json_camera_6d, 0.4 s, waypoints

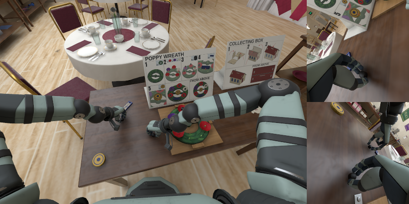R 2 166 615, 0 62 78, -90 -34 27, 18, tips 13 24 105, 20 55 105, 5 56 105, -8 34 55. L -178 93 671, 0 61 79, -41 72 -56, 19, tips 12 -23 105, 20 -56 105, 5 -55 105, -8 -34 56. Base. Camera 603, 0 -62 -79
{"right": {"position": [0.002, 0.166, 0.615], "rotation": [-0.438, 0.702, -0.562, -0.899, -0.344, 0.270], "gripper": 0.018, "thumb": [0.013, 0.024, 0.105], "index": [0.020, 0.055, 0.105], "middle": [0.005, 0.056, 0.105], "ring": [-0.008, 0.034, 0.055]}, "left": {"position": [-0.178, 0.093, 0.671], "rotation": [0.911, 0.326, -0.252, -0.412, 0.719, -0.560], "gripper": 0.019, "thumb": [0.012, -0.023, 0.105], "index": [0.020, -0.056, 0.105], "middle": [0.005, -0.055, 0.105], "ring": [-0.008, -0.034, 0.056]}, "base": [0.000, 0.000, 0.000]}

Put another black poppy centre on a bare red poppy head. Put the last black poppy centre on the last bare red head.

{"right": {"position": [0.002, 0.168, 0.618], "rotation": [-0.438, 0.703, -0.560, -0.899, -0.345, 0.270], "gripper": 0.000, "thumb": [0.012, 0.026, 0.105], "index": [0.020, 0.052, 0.106], "middle": [0.005, 0.048, 0.105], "ring": [-0.008, 0.034, 0.056]}, "left": {"position": [-0.177, 0.096, 0.674], "rotation": [0.911, 0.325, -0.253, -0.412, 0.720, -0.559], "gripper": 0.000, "thumb": [0.012, -0.028, 0.105], "index": [0.020, -0.049, 0.105], "middle": [0.005, -0.049, 0.105], "ring": [-0.008, -0.034, 0.056]}, "base": [0.000, 0.000, 0.000]}
